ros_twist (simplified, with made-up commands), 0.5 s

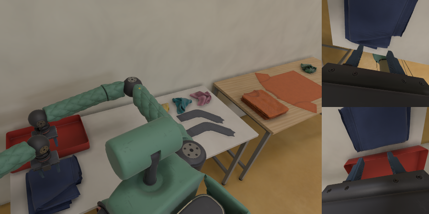R 709 140 1034, 0 0 -100, 25 97 0, 60. L 550 199 1034, 1 0 -100, -25 -97 0, 60. Base. Camera -188 267 1990, 51 -57 -65, -69 -72 9

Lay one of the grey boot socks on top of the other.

right_twist: {linear: {x: -0.011, y: -0.044, z: 0.061}, angular: {x: -0.01, y: 0.01, z: 0.00}}
right_gripper: {position: 0.060}
left_twist: {linear: {x: -0.011, y: -0.038, z: 0.062}, angular: {x: 0.00, y: 0.00, z: 0.00}}
left_gripper: {position: 0.060}
cmd_vel: {linear: {x: 0.000, y: 0.000}, angular: {z: 0.000}}
